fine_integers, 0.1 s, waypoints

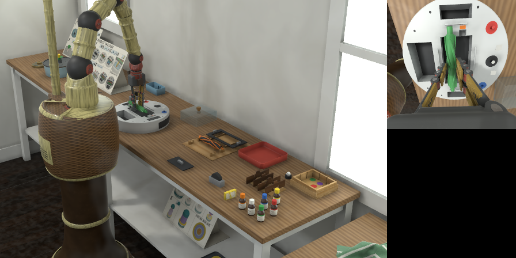R 463 237 118, 0 0 -100, 100 6 0, 28. Base. Camera -974 -2539 1400, 50 76 -42, 84 -55 0
46280,23706,11808,21560,22831,84,2757,0,0,0

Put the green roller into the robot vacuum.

46247,23341,11479,21567,22814,22,1654,-21,1,0
